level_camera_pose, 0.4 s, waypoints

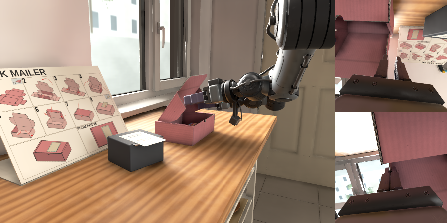R 139 188 1071, -88 23 42, -42 2 -91, 6. L 74 133 847, -80 27 54, -58 -12 -81, 22. Base. Camera 1034, 0 20 98, 100 0 0
R535547518412523542458502409006 L519533462420527554442488419022 B500500500

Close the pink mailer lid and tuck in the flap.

R535547518412523541458503409000 L515527463433537564426473438060
